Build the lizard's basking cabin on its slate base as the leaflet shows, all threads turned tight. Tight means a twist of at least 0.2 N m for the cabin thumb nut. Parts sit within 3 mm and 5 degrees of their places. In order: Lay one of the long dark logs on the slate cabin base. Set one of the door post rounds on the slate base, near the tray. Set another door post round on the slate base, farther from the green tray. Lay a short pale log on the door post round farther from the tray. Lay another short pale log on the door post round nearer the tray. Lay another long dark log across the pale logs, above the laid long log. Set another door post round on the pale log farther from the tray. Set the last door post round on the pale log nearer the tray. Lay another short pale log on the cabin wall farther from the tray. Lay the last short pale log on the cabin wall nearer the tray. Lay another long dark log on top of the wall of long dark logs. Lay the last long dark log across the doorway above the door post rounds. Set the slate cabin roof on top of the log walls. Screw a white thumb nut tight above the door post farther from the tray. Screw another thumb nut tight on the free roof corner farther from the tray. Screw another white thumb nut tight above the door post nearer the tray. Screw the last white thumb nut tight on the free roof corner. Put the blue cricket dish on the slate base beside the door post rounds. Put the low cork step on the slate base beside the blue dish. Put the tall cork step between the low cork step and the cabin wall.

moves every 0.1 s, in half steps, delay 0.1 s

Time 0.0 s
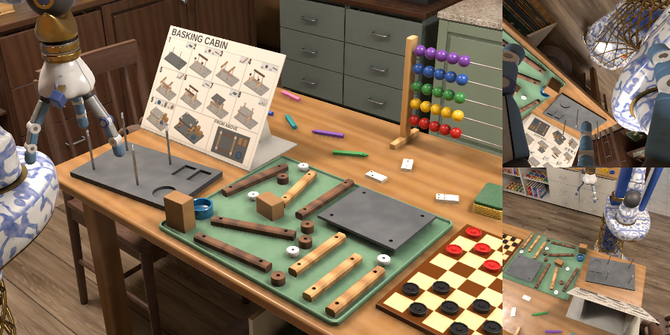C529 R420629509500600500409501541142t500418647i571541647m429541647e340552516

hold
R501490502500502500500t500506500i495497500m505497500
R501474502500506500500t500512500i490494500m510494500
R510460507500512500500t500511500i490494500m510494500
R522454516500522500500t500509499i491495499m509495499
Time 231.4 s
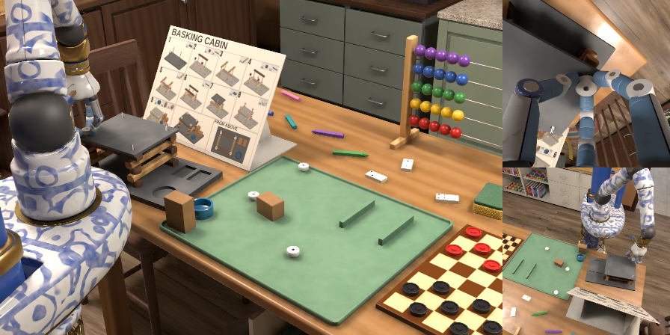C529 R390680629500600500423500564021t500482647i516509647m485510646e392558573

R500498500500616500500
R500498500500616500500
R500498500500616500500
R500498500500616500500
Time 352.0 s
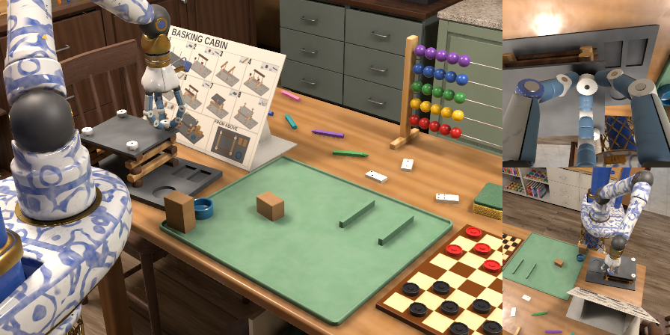C529 R438679632500600501534501406021t500482647i518510647m485508646e388570586

hold
hold
R500502500500526500500t501508496i489492494m507496497
R500502500500552500500t501509496i487492494m508495496
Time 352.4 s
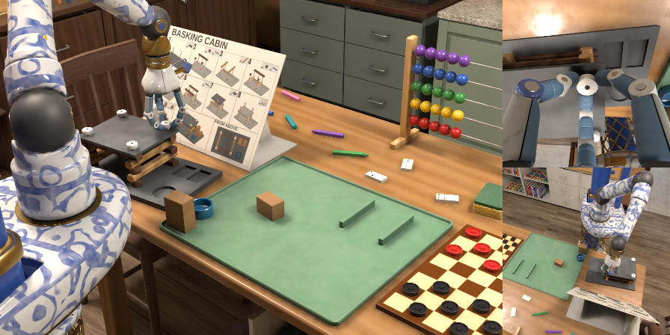C529 R438679632500600501532501405021t500482647i518510647m485509646e388570587

R500502500500574500500t501510496
R500500500500588500500t501510496i488492494
R501500502500592500500t501510496
R501502502498592501500t501508497i491494496m506496497
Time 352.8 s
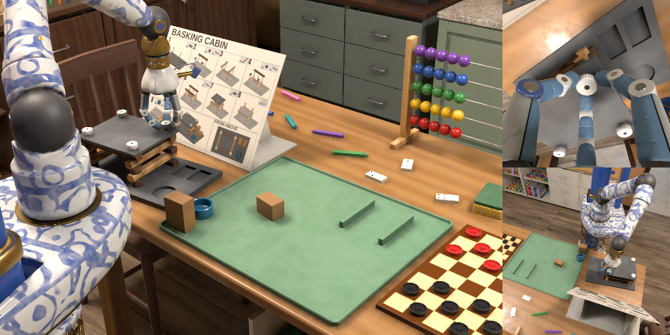C529 R438680632500600501478501402021t500482647i517510646m485508646e384573588

R500502500498584501500t500502499i497498499m502499499e472530516
R500502500500570500500t500499500i501500500m499500500
R502500499500538500500t500499500i501501500m499501500
R503500498498504501500t500498500i501501500m498501500
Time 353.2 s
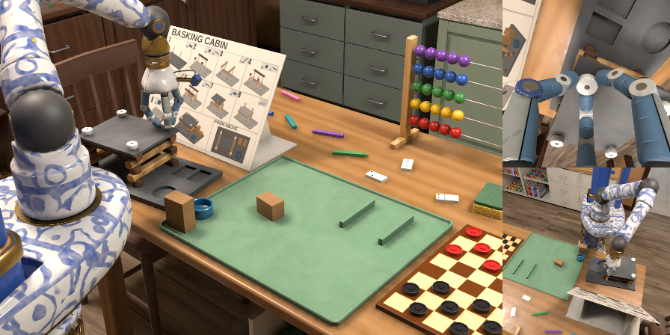C529 R438680632501600501430501429023t500480647i518510647m484509646e379578591

R502500499498470501500t500498500i502502500m498501500
R500500500500442500500t500497500i502501500m498501500
R500498500500414500500t500498500
R500500500500396500500m498501500
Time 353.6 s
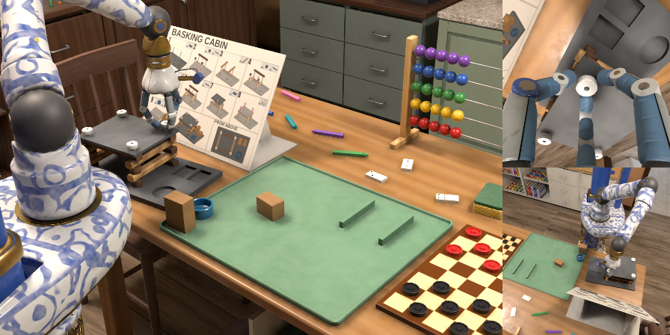C529 R438680632500600500452500412029t500477647i520512647m482510646e381577591

R502500499500388500500
R500498500500386500500m499501500
R500498500500386500500
R500498500500386500500e528480487
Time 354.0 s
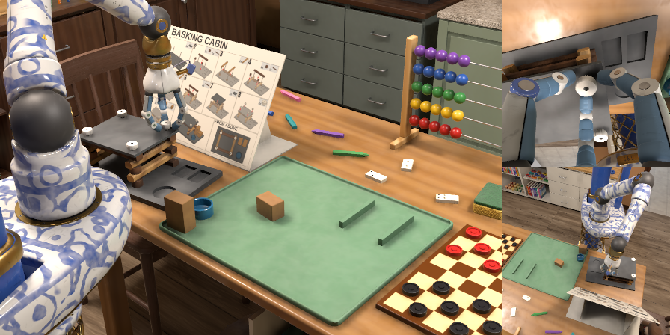C529 R438680632500600500531500405030t500477647i520512647m480511646e388572588

R500500500500386500500
R500500500500386500500
R502500499500386500500
R500498500500386500500
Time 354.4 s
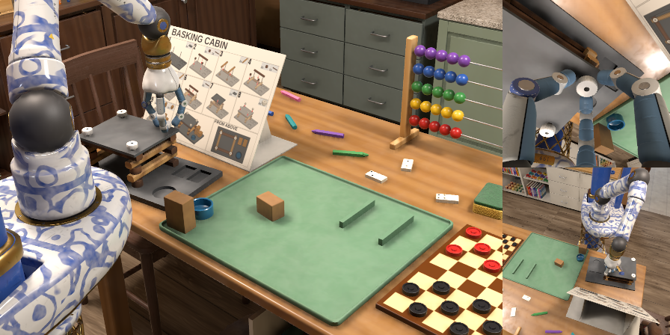C529 R438680632501600500591499459030t500477647i520512647m480511646e394568585

R500498500500384500500
R500500500500386500500
R500500500498388501500
R500500500498386501500
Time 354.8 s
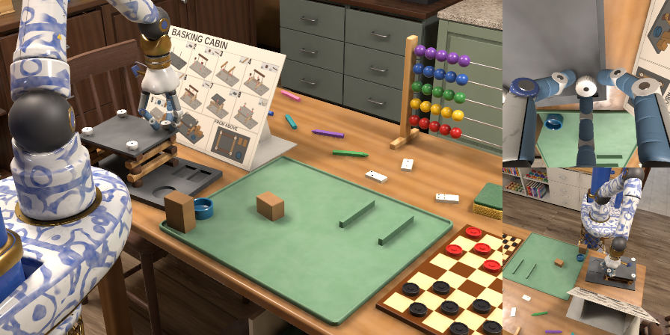C529 R438680632501600500592499540030t500477647i520512647m480511646e401564582

R500498500500386503500
R502498499501384502500e529494489
R502500499500386500500
R498500501500386500500
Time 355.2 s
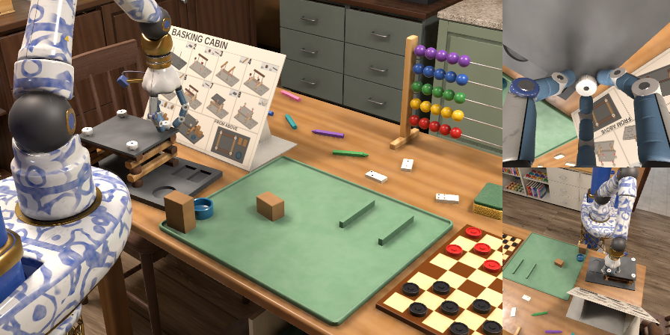C529 R439680632500600500532500595030t500477647i520512647m480511646e408562579

R500498500500386500500
R502498499500386500500
R499500498500386500500
R500500500500388500500
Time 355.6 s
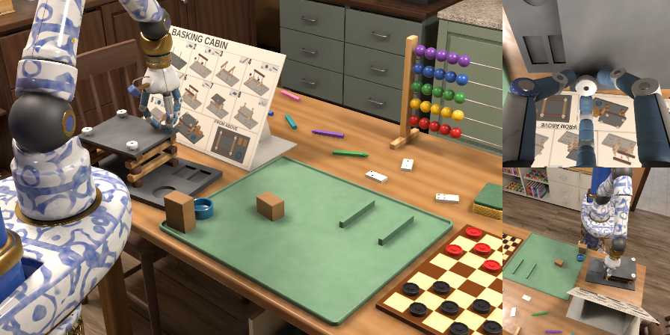C529 R438679632500600501443500582030t500477647i520512647m480511646e416561576

R500500500500386500500
R500500500500386500500
R500500500500386500500
R500500500500386500500
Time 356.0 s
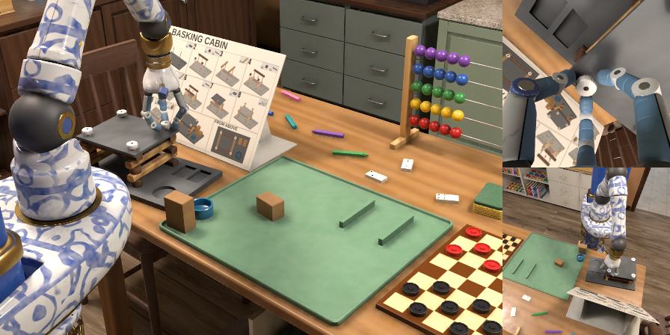C529 R438679632500600501403500522030t500477647i520512647m480511646e421561574

R500500500500388500500
R500500500500386500500e524504492
R500500500500386500500
R499498498500388500500
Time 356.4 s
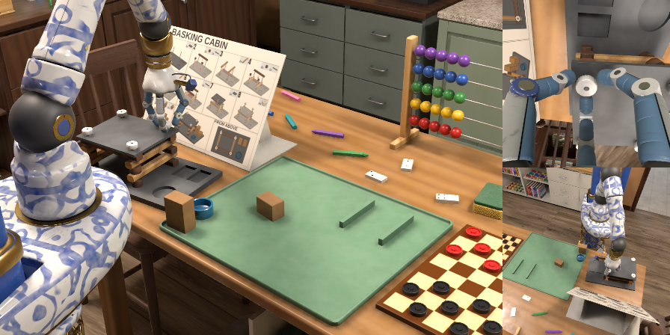C529 R438680633500600500418500443030t500477647i520512647m480511646e428562572

R502498499500406500500
R500500500500426500500t500504500i497498500m502499501
R500502500500454500500t500506500i495497500m504498501e524506492
R500500500500478500500t500506500m504498500
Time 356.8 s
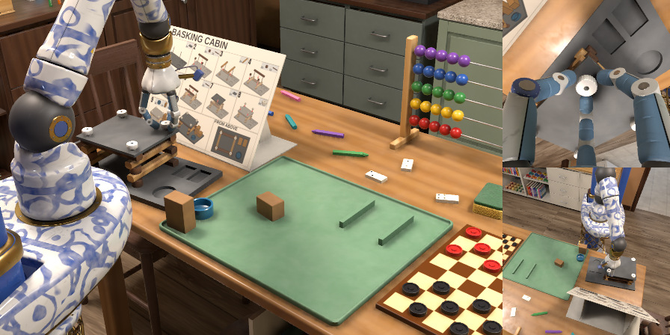C529 R438679633500600500467500406028t500479647i519511647m481511647e433563571

Rt500501500i495497500m506497500
Rt500502499i499499499m502499499
Rt500506497i494497497m506497497
Rt500510496i490494495m509495495
R500500500500504500500t500509497i491495496
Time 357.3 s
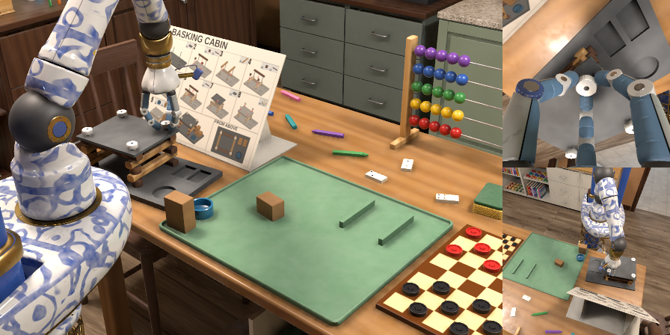C529 R438679632500600500472500404022t500481647i517510647m484510647e435564570

R500498500500524500500t500508497i492494496m508495496
R500498500500552500500
R499500498500582500500t500507497
R499500498500604500500t500508497i490495496m508494496
